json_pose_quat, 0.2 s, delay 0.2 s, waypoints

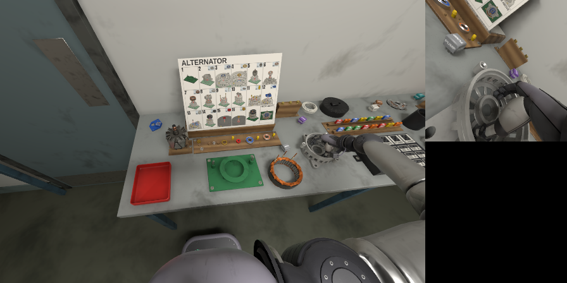R 454 -525 20, -1 0 -100, 100 7 -1, 65, tips 13 0 105, 20 78 105, 5 78 105, -8 34 56. Base. Head -6 54. Camera 123 -10 612, 58 -6 -81, -10 -100 0
{"arm": {"position": [0.454, -0.525, 0.020], "rotation": [0.001, -0.682, -0.731, 0.004], "gripper": 0.065, "thumb": [0.013, 0.000, 0.105], "index": [0.020, 0.078, 0.105], "middle": [0.005, 0.078, 0.105], "ring": [-0.008, 0.034, 0.056]}, "base": [0.000, 0.000, 0.000], "head": [-0.098, 0.949]}

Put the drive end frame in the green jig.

{"arm": {"position": [0.454, -0.525, 0.018], "rotation": [-0.001, -0.682, -0.731, -0.002], "gripper": 0.054, "thumb": [0.013, 0.006, 0.105], "index": [0.020, 0.071, 0.105], "middle": [0.005, 0.071, 0.105]}, "base": [0.000, 0.001, 0.000], "head": [-0.082, 0.937]}
